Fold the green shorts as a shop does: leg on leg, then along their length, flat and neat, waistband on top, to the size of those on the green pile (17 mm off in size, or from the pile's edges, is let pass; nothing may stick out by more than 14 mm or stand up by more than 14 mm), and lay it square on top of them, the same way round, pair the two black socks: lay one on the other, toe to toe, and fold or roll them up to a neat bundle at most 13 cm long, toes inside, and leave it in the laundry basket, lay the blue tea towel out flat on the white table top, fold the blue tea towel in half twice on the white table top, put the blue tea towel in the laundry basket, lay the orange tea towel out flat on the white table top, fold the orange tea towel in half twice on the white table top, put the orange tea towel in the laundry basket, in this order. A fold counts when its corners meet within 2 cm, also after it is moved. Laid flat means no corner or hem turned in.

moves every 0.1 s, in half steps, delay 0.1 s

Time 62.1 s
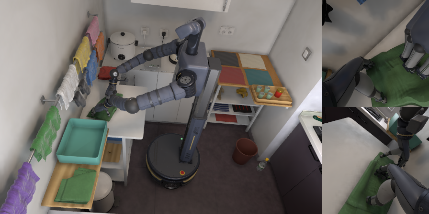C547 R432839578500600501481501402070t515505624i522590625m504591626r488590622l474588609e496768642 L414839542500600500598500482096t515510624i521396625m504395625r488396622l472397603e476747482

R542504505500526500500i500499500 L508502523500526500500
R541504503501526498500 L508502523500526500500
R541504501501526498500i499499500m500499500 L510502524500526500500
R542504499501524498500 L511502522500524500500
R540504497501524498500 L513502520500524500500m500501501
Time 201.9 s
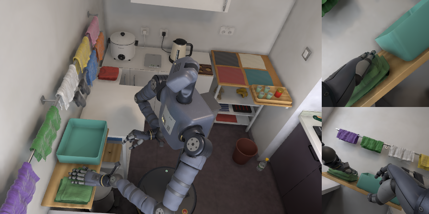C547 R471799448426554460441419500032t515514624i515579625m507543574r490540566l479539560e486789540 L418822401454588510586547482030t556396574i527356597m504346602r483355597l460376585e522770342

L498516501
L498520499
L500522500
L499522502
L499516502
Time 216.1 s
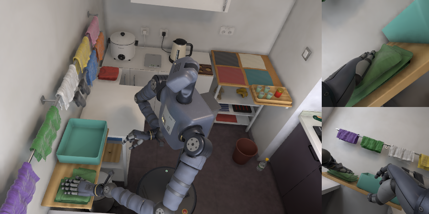C547 R471799448426554460441419500032t515514624i515579625m507543574r490540566l479539560e486789540 L411826388454588508587547485030t555396574i527357597m504346602r482355598l460377585e522771343

hold
L499500502
L501500504
L501500504
L501500504
L500500506
L500500506
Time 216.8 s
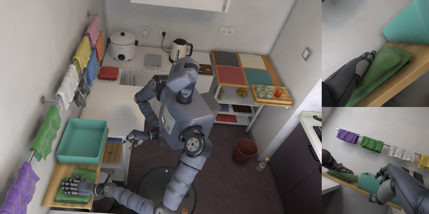C547 R471799448426554460441419500032t515514624i515579625m507543574r490540566l479539560e486789540 L412826389454588508587547485030t555396574i527357597m504346602r482355598l460377585e522771343

L500500506
L501500504
L501500504
L501500504
L501500504
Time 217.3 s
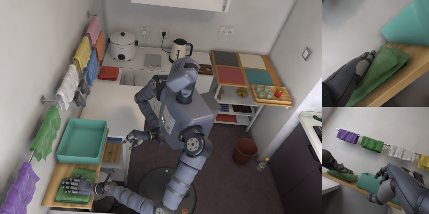C547 R471799448426554460441419500032t515514624i515579625m507543574r490540566l479539560e486789540 L412826390454588508587547485030t555396574i527357597m504346602r482355598l460377585e521772344

hold
hold
hold
L500486500
L500472500
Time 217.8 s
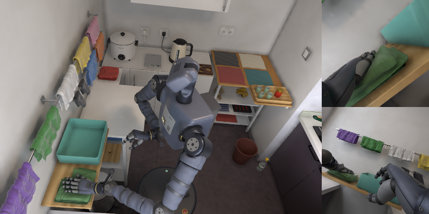C547 R471799448426554460441419500032t515514624i515579625m507543574r490540566l479539560e486789540 L412826391454588508587547485030t555396574i527357597m504346602r482355598l460377585e521772344

L500456500
L500446500
L499442498499500496500
L499444496499498489500
L501446488498498485500
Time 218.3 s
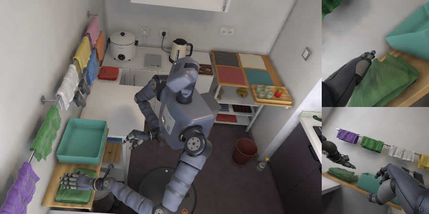C547 R471799448426554460441419500032t515514624i515579625m507543574r490540566l479539560e486789540 L412813391456589508588545485030t555396574i527357597m504346602r482355598l460377585e520764339

L507448481497498481500e477422471
L512450470497498481500e486420469
L516450463497496481500e493422471
L521454454498496479500
L522456450498498479500
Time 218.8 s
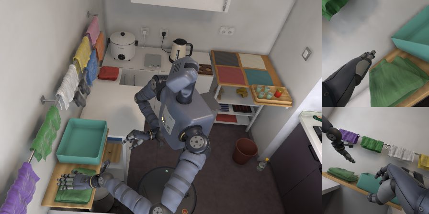C547 R471799448426554460441419500032t515514624i515579625m507543574r490540566l479539560e486789540 L415800383471596504595529487030t555396574i527357597m504346602r482355598l460377585e515745332

L524462444497498481500
L524466444498498483500
L522474452498498485500
L516484465499498489500
L507492481
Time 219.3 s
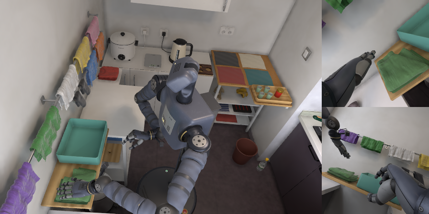C547 R471799448426554460441419500032t515514624i515579625m507543574r490540566l479539560e486789540 L422791370486599502598514488030t555396574i527357597m504346602r482355598l460377585e520731326

hold
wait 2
Lr500498498
Lt511508504i499505505m500503502
Lt523533520i497511511m500513511r501504504l500501502
Lt514562538i496525521m500529519r503513513l503506507
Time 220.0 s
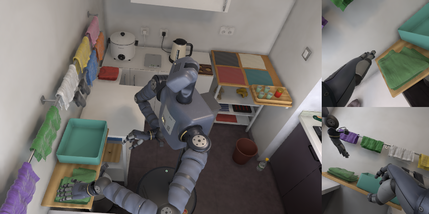C547 R471799448426554460441419500032t515514624i515579625m507543574r490540566l479539560e486789540 L422791368488599502599513488030t557398575i527358598m504347603r482355597l460377585e521730325

Lt480584544i496527520m500531517r504528520l507512512
Lt441585530i497520513m500529512r504530516l509514513
Lt450555512i498515507m500518505l507509508
Lt467528499m500512502r501510503
Lt488511497r500504501l503505503
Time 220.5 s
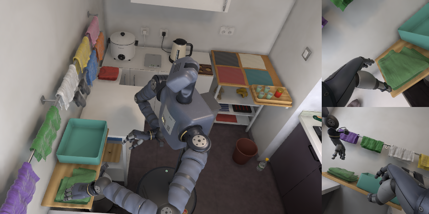C547 R471799448426554460441419500032t515514624i515579625m507543574r490540566l479539560e486789540 L422791368488599502599513488096t528502626i521390622m504388625r487390621l469391599e521730325

L499500502t493505498
L493500511499500498500t497502499r500501500l501500500
L484500520499500496500
L474502534499500496500e461498522
L468506541499498496500e453500528
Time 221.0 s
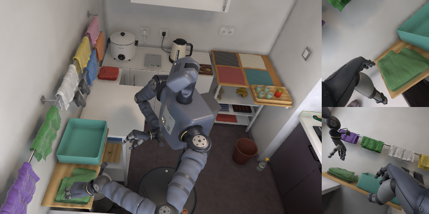C547 R471799448426554460441419500032t515514624i515579625m507543574r490540566l479539560e486789540 L421791370489599502599511488096t515512623i521397625m504394625r487393622l473398604e518730326

L467512545498498493500e449502534
L469516543498498493500e451502534
L472518540500498494500
L476522535500498494500
L479522532500498494500
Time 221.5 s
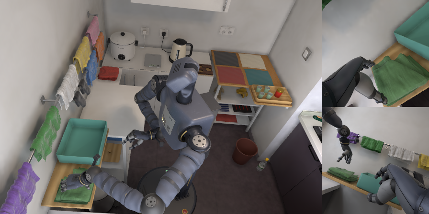C547 R471799448426554460441419500032t515514624i515579625m507543574r490540566l479539560e486790540 L413794381495600500599505490096t515512623i521397625m504394625r487393622l472397603e505730335

L482526526500498494500
L488528522499498496500
L493532519499500496500
L496536515
L497540510
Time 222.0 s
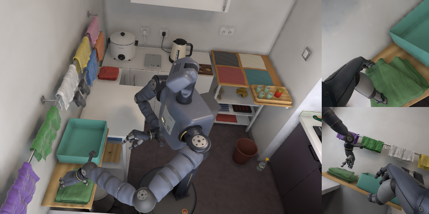C547 R471799448426554460441419500032t515514624i515579625m507543574r490540566l479539560e486789540 L409802388501600500600499491096t515512623i521396625m504394625r487393622l472397603e498734342

L498536506
L499528504
L499514502
hold
hold
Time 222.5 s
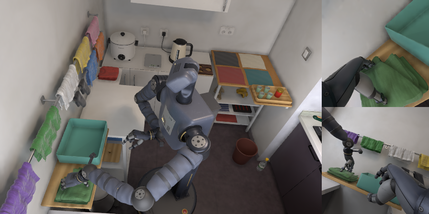C547 R471799448426554460441419500032t515514624i515579625m507543574r490540566l479539560e486789540 L408809390501600500600499491096t515512623i521396625m504394625r487393622l472397603e497739345

hold
hold
L500502500
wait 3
L500502500
hold
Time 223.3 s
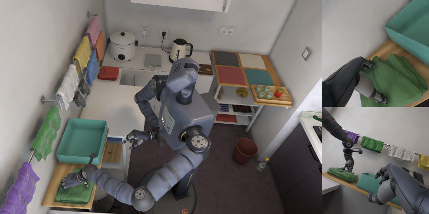C547 R471799448426554460441419500032t515514624i515579625m507543574r490540566l479539560e486789540 L408810390501600500600499491096t515512623i521396625m504394625r487393622l472397603e497739345

L500502500
hold
L500502500
hold
L500502500
hold
L500502500t500499500
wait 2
Lt500499500
Lt500498500
Lt500496500m499500500
hold
L501500502t500498501
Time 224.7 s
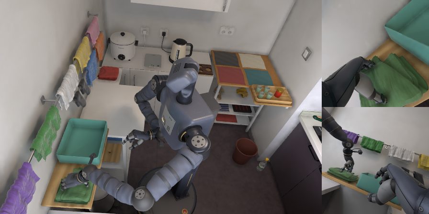C547 R471799448426554460441419500032t515514624i515579625m507543574r490540566l479539560e486789540 L408810390501600500600499491096t515509623i521396625m504394625r487393622l472397603e497739345

L501500504t500498501
hold
L499502504t501499500
L500502506
L500500506m501500500
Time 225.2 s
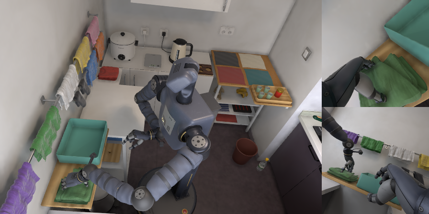C547 R471799448426554460441419500032t515514624i515579625m507543574r490540566l479539560e486789540 L408810391501600500600499491096t515508623i521396625m503394625r487393622l472397603e497739345

L500500506
Li501497499
L501500504
L501500504
L500500506t502499501
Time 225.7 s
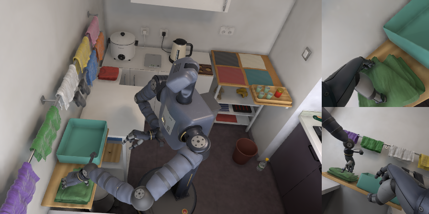C547 R471799448426554460441419500032t515514624i515579625m507543574r490540566l479539560e486789540 L408810392501600500600499491096t515508623i521394624m504394625r487393622l472397603e496739346

Lt502500500i500501500
hold
hold
Lm500499500
Li500496499
Li500495498
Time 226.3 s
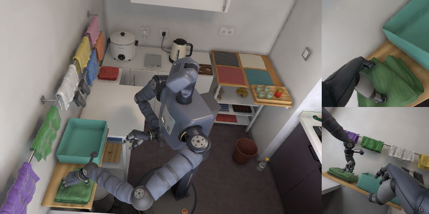C547 R471799448426554460441419500032t515514624i515579625m507543574r490540566l479539560e486789540 L408810392501600500600499491096t516508623i521398625m504394625r487393622l472397603e496740346

hold
Lt499500500
hold
Li500497499
Lm500501500
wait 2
L499502502i500497499
L499494502
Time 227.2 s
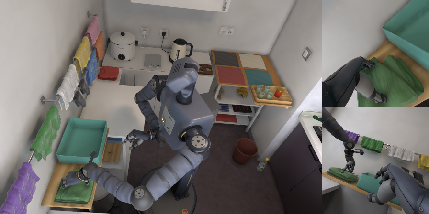C547 R471799448426554460441419500032t515514624i515579625m507543574r490540566l479539560e486789540 L408810392501600500600499491096t515508623i521396625m504394625r487393622l472397603e496740346

L500480500i500497499
L500464500499498502500
L501454498t500503500i500501500
L504452495501500502500t500504500i500501500
L507458489501502504500t500503500e514472479
